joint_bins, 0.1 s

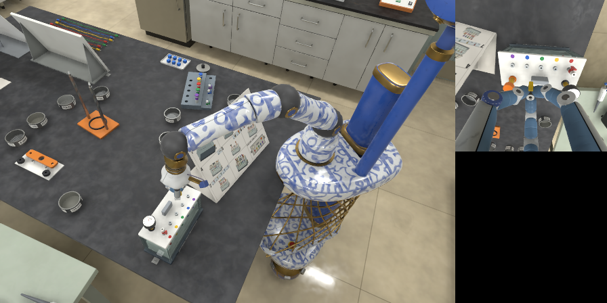R joints -13 44 -10 59 1 76 -11, 648 65 1072, 5 -9 -99, 95 31 2, 6, tips 0 -11 146, 9 4 146, -10 5 145. Torso joints 575. Base. Camera 706 596 1924, -25 -58 -78, -94 35 4

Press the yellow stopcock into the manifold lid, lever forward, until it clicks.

126 141 128 113 129 129 134 10 128 128 128 128 128 128 128 128 128 128 128 128 128
